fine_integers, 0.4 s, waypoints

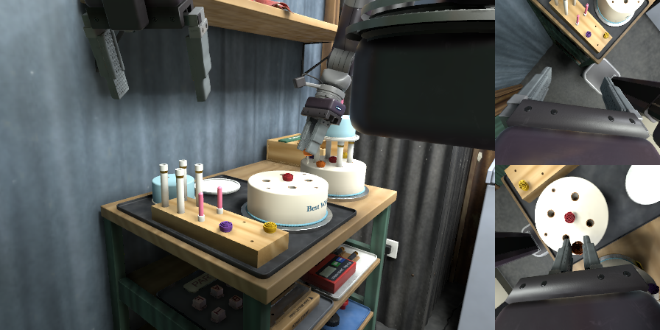R 419 -231 162, 14 39 -91, 94 -34 -1, 23. L 342 236 312, 23 -35 -91, -83 -55 0, 94. Base. Camera -9 472 323, 64 -73 -25, -75 -67 2
41906,-23139,16156,-23356,-16348,-4980,2311,34230,23560,31196,25385,-13618,5647,9400,0,0,0

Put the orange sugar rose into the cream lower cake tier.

42542,-25845,14637,-23411,-16377,-4926,2023,34243,23498,31195,25388,-13618,5633,9400,2,16,0
